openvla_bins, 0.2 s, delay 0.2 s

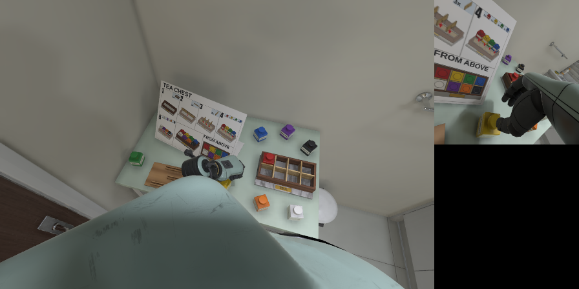R 43 124 855, 4 52 85, 86 -45 24, 39, tips 20 27 149, 31 85 150, 8 85 150, -13 48 79. Base. Head 62 57. Camera 893, 0 -55 -84

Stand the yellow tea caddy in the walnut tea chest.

127 129 129 128 128 128 86 128 128 128 128 128 128 128 128 128 128 128 128 128 128 128 128 128
